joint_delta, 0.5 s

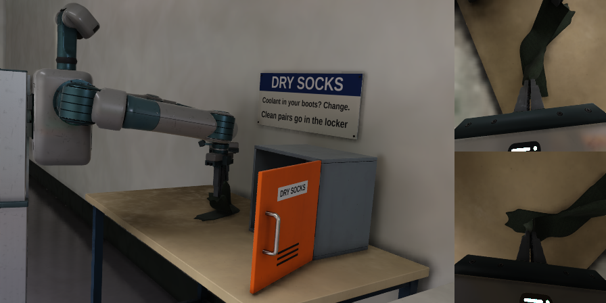R joints 83 5 -93 74 -96 85 -51, 648 63 897, 0 0 -100, 86 51 0, 4. L joints 87 32 -98 53 -71 76 -76, 773 279 912, -2 -26 -96, -100 8 0, 4. Torso joints 730. Base. Camera -91 -1630 1308, 41 90 -13, 91 -41 6

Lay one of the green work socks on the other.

R461520475555463467544502 L453512497482492462462502
